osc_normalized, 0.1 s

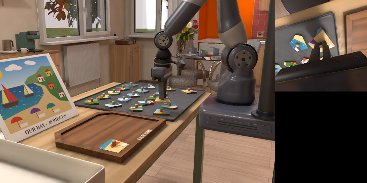R 325 113 83, -1 -1 -100, -4 100 -1, 11. Base. Camera -79 1138 376, 44 -87 -24, -89 -45 0

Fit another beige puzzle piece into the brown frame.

[-0.003, 0.174, 0.003, -0.008, 0.002, 0.165, 1.00, 0.000, 0.000, 0.000]
